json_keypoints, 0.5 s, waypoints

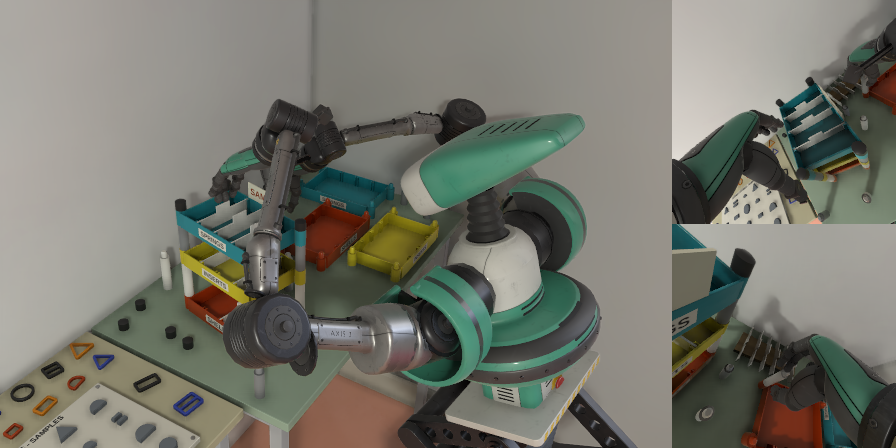R 608 -7 170, 7 0 -100, 100 -1 7, 30, tips 15 25 124, 24 70 125, 6 69 125, -10 41 63, -22 39 56. L 459 236 336, 0 0 -100, -100 0 0, 96, tips 15 12 123, 21 -106 124, 4 -106 125, -13 -107 122, -28 -104 102. Base. Camera -305 1003 978, 51 -67 -53, -78 -62 3
{"right": {"points": [599.7, -6.7, 289.7, 582.7, -6.4, 168.3, 632.3, -6.9, 171.6], "thumb": [15.4, 24.5, 124.4], "index": [23.6, 69.7, 125.4], "middle": [6.4, 68.5, 125.2], "ring": [-10.0, 41.0, 63.2], "little": [-21.9, 39.0, 56.3]}, "left": {"points": [459.3, 235.9, 455.7, 401.2, 235.8, 335.7, 517.2, 235.9, 335.6], "thumb": [15.1, 12.0, 123.1], "index": [21.1, -105.7, 124.2], "middle": [4.0, -106.2, 125.3], "ring": [-12.5, -106.9, 121.5], "little": [-28.1, -104.4, 102.2]}, "base": [0.0, 0.0, 0.000]}

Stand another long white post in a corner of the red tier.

{"right": {"points": [539.4, 42.0, 265.0, 525.4, 36.2, 143.4, 570.7, 56.2, 147.4], "thumb": [15.4, 24.1, 124.4], "index": [23.3, 68.5, 125.4], "middle": [6.5, 68.6, 125.2], "ring": [-9.9, 40.0, 65.9], "little": [-21.3, 38.8, 59.4]}, "left": {"points": [459.3, 235.8, 455.3, 401.3, 235.7, 335.3, 517.3, 235.8, 335.3]}}
